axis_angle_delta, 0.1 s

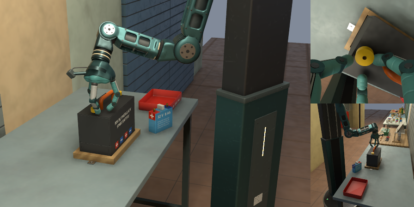R 239 331 963, 0 0 -100, 51 -86 0, 35, tips 0 -25 152, 23 13 152, -22 13 152. Base. Camera -842 1039 1450, 71 -62 -35, -66 -75 0

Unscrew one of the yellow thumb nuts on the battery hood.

position: 0.1 2.6 -0.1; rotation: -0.04 0.97 0.25 0.3; gripper: 3.4; thumb: 0.0 0.0 0.0; index: -0.1 -0.1 0.1; middle: -0.1 0.0 0.1
base: 0.0 0.0 0.0
